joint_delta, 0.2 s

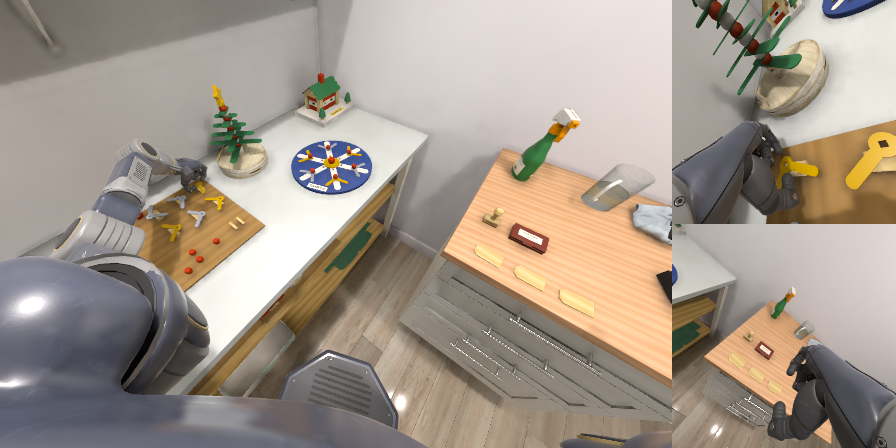R joints 83 98 -34 120 94 -115 56, 334 -320 353, 0 0 -100, 94 -34 0, 26, tips 17 19 107, 16 75 107, 6 44 74, -10 40 66, -21 39 60. L joints 64 72 -67 26 83 -51 -49, 544 667 17, -1 14 -99, -100 -3 0, 18, tips 18 -24 107, 17 -70 107, 6 -44 74, -10 -40 66, -21 -39 59. Torso joints 582. Base. Head 16 53. Camera 104 21 585, 58 17 -80, 28 -96 0

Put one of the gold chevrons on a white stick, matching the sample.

Rt500500500i499500501m500500500r500500499l500500500 L500499500500500501499501t499500500i500500500m500500500r500500500l500500500 B500500500 E500500
